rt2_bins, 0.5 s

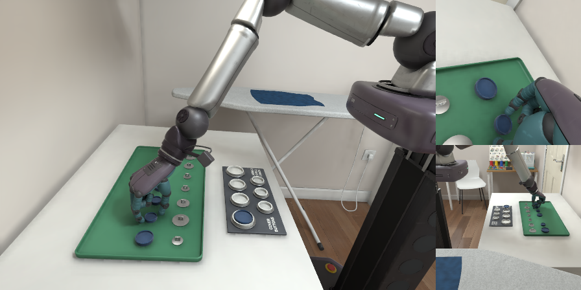R 624 131 20, 0 0 -100, 79 62 0, 21, tips 15 21 125, 15 70 126, 6 44 74, -10 41 66, -21 39 59. Camera 492 576 433, -2 -90 -44, -100 -2 8

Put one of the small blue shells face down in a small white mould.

0 128 128 127 128 128 128 255 129 138 127 130 118 126 128 128 126 128 128 125 128 128 126
